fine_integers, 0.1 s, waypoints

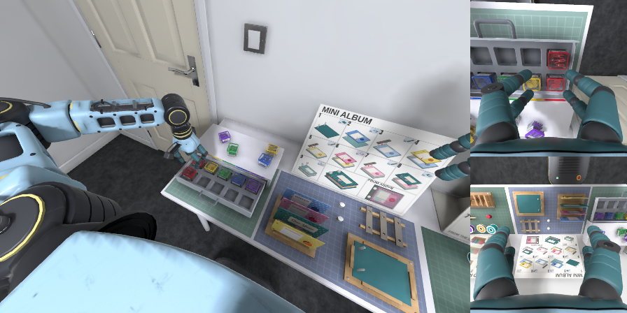R 355 -219 1232, 0 0 -100, 0 100 0, 112, tips 19 -66 131, 19 66 131, -19 66 131, -19 -66 131. L 377 347 910, 1 0 -100, -1 100 0, 49, tips 19 32 130, 19 -32 131, -19 -33 131, -19 32 131. Base. Head 27 52. Camera 118 35 1404, 55 28 -79, 45 -89 0
35522,-21924,123185,1,-31413,34,11170,1857,-6587,13115,1857,6577,13119,-1857,6577,13119,-1857,-6573,13120,37657,34680,91020,-196,31365,-19,4858,1904,3239,13039,1857,-3239,13061,-1857,-3280,13086,-1857,3248,13073,0,0,0,4699,9075

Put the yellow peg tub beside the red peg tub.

35637,-22011,123139,1,-31413,13,11170,1857,-6583,13117,1857,6567,13123,-1857,6567,13123,-1857,-6567,13123,46423,23923,92654,-103,31436,-23,4887,1904,3261,13041,1857,-3283,13065,-1857,-3327,13089,-1857,3300,13076,46,7,2,4701,8951
